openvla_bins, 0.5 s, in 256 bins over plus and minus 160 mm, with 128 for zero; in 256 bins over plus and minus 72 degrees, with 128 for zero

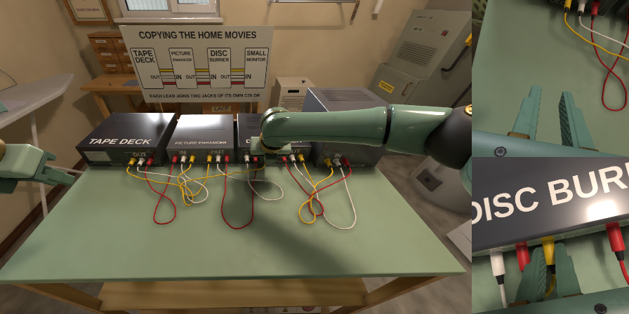R 98 5 613, 0 36 93, 100 -2 0, 11. L -366 47 372, 0 38 92, 100 0 0, 22. Base. Head 0 41. Camera 454, 0 -75 -66

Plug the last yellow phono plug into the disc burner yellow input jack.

128 130 126 128 128 128 61 128 128 128 128 128 128 50 128 128 128 128 128
